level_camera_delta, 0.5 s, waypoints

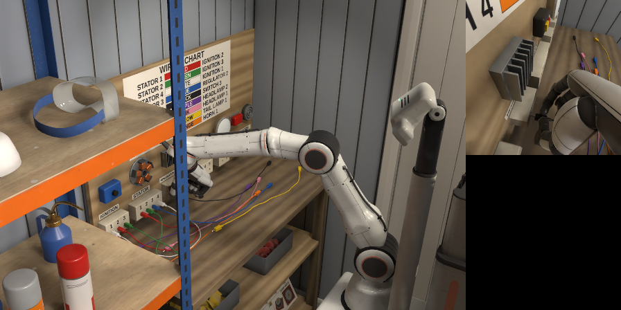R -177 960 1605, -42 90 12, 64 20 74, 0, tips 23 53 154, 28 80 157, 9 64 89, -15 61 80, -31 59 73. Base. Camera 1011, 0 45 89, 100 -1 0

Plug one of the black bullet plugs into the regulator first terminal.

R492500505500500500500t504519489i502480487m500499501r500500499l501500501 B500500500
